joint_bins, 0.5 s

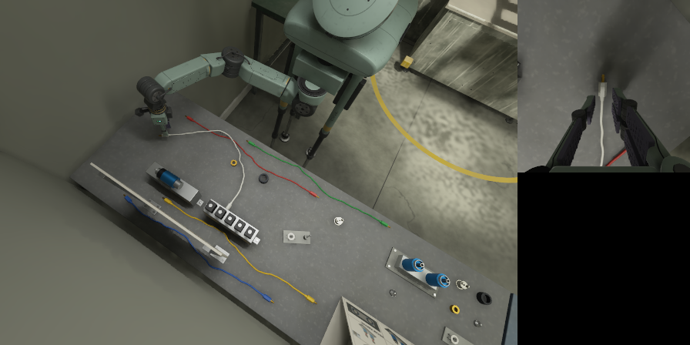R joints 82 101 -80 70 -86 98 38, 666 -456 54, 7 -7 -99, -74 -67 0, 27. Torso joints 579. Base. Camera 941 140 968, -34 -14 -93, -54 84 7

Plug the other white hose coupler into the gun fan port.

128 127 127 129 127 127 130 58 128 128 128 128
